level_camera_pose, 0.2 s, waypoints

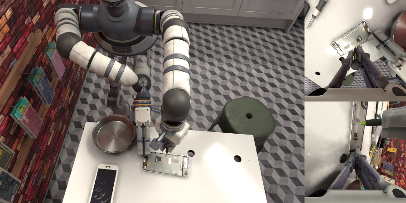R -15 722 314, 5 55 -83, 3 -83 -55, 0. L 64 657 302, 0 100 0, -78 0 63, 10. Camera 745, 2 81 59, 100 -2 0
R496680329505555417503417445000 L516664326500600500422500563010

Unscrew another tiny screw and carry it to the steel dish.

R496681329505556417504417444000 L516664326500600500460500592000
